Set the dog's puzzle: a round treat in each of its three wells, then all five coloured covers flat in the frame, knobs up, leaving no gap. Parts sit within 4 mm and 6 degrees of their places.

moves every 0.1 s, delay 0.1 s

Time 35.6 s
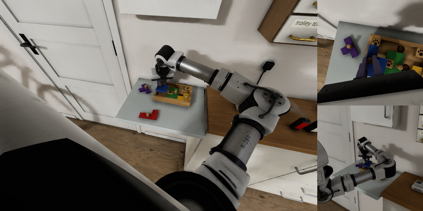C548 R502610390492591541598500518014e574564306

hold
R499507500499501500500
R499514500499501501500
R499517500499501501500
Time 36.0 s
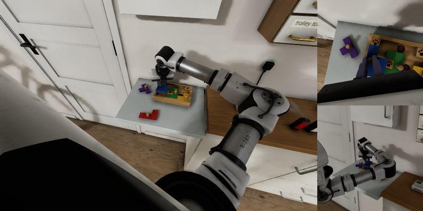C548 R502612391493591541598500518014e574565307

R500514500
R500511500
R500509500
R500507500
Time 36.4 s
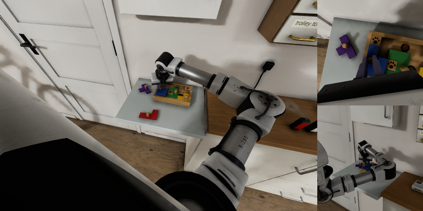C548 R502618391492591540599501517015e574568307

R500506500
R500504500
hold
hold
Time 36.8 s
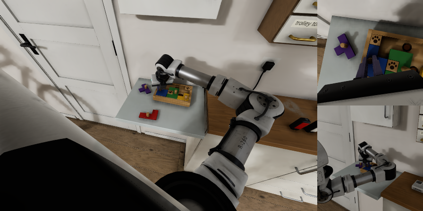C548 R502620391492591540599501517014e574569307

R500501500500500500510
R500501500500500500508
hold
hold
hold
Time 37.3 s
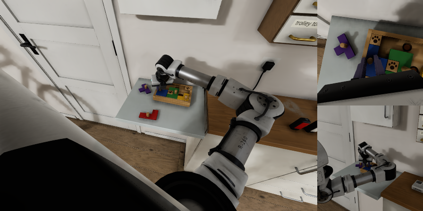C548 R502620391492591540599501517022e574569307

hold
R499492499500498500500
R499479498500493500500
R496471489500485500510
R491473477499474500500
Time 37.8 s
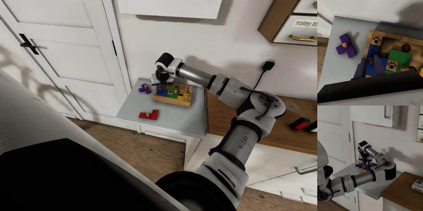C548 R501617390491591540598501521022e575567306

R486480466499467499500
R484488460499465499500
R483495457499465499500
R483500456499465500500
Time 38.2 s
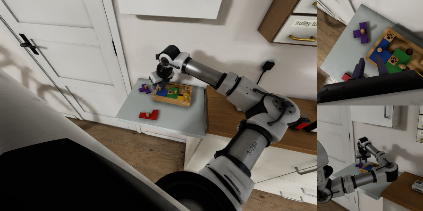C548 R496608378476592532581500559032e579567301

R483503457499465500500
R484507457499465499500
R484512458499465499500
R485518460499465499500
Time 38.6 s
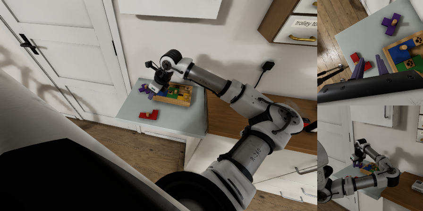C548 R490608360464592516542500591032e582572298

R488522468500468499500
R492524479500473500500e495522505
R496519489500482500500e496518504
hold
